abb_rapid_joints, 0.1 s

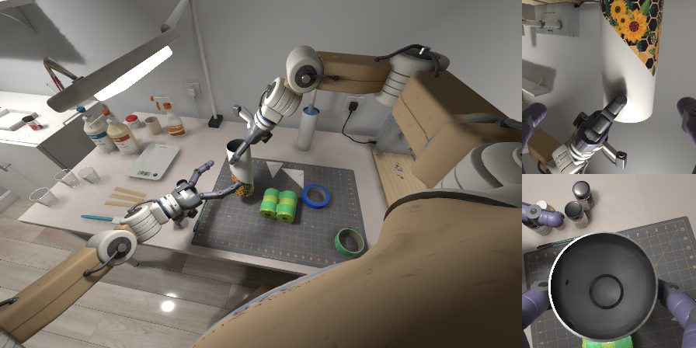R joints 87 52 -87 105 -61 -8 -160, 484 -248 1007, 40 33 -86, 51 -85 -10, 66, tips 0 -46 145, 0 37 146. L joints 54 5 -88 60 1 27 -29, 442 -163 997, 14 -99 -3, 98 14 -11, 119, tips 0 70 145, 0 -66 146. Torso joints 562. Camera 82 -46 1428, 53 -37 -76, -58 -82 0
T_ROB_R: MoveAbsJ [87.5,52.3,-86.6,104.7,-60.7,-7.8,-159.8], vmax, fine, tool0;
T_ROB_R: g_MoveTo 66.1;
T_ROB_R: Set_thumb [0.0,-45.5,145.5];
T_ROB_R: Set_index [0.0,37.2,145.8];
T_ROB_L: MoveAbsJ [54.2,4.9,-87.9,60.5,1.4,26.7,-29.2], vmax, fine, tool0;
T_ROB_L: g_MoveTo 119.1;
T_ROB_L: Set_thumb [0.0,70.2,145.1];
T_ROB_L: Set_index [0.0,-65.6,146.1];
Set_torso [562.4];

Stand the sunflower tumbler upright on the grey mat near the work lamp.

T_ROB_R: MoveAbsJ [88.5,51.5,-88.5,97.1,-59.0,-8.9,-161.0], vmax, fine, tool0;
T_ROB_R: g_MoveTo 51.1;
T_ROB_R: Set_thumb [0.0,-2.0,132.7];
T_ROB_R: Set_index [0.0,-21.2,115.9];
T_ROB_L: MoveAbsJ [53.9,10.0,-88.0,65.7,1.5,27.1,-29.3], vmax, fine, tool0;
T_ROB_L: g_MoveTo 115.3;
T_ROB_L: Set_thumb [0.0,66.6,146.0];
T_ROB_L: Set_index [0.0,-65.9,146.3];
Set_torso [563.3];
